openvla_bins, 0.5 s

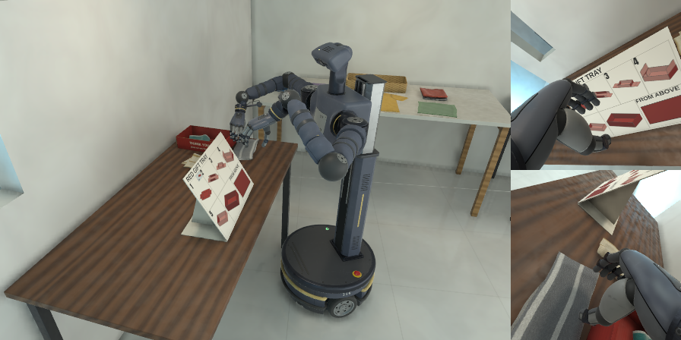R -81 -181 1972, -1 89 46, -19 45 -87, 67, tips 15 6 125, 21 88 125, 4 88 125, -12 88 122, -28 90 109. L -1 -106 1398, -12 86 49, 99 10 8, 52, tips 15 -13 124, 21 -80 125, 4 -80 125, -13 -80 122, -28 -82 110. Base. Camera 1703, -1 -87 -50

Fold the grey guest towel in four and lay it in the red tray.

141 139 158 125 122 123 186 128 127 128 128 129 128 128 129 128 128 130 128 128 128 128 128 128 128 128 128 128 138 128 128 128 128 128 128 128 128 128 128 128 128 128 128 128 128 128 128
